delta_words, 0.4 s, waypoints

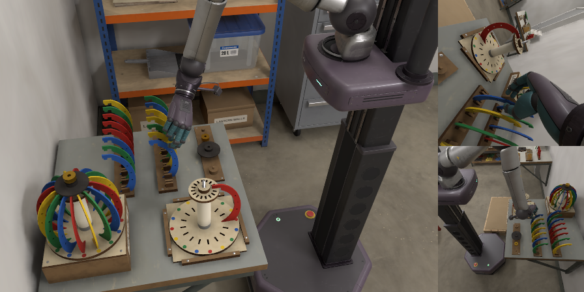R -129 830 932, -47 87 -16, 22 -6 -97, 19, tips 15 30 124, 24 64 126, 7 64 125, -10 40 66, -21 39 60. Base. Camera 991, 1 67 74, 100 -1 0

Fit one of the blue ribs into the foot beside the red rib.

R left 1 down 3 tipaway 0 open 1t500500500i500500500m500500500r500500500l500500499
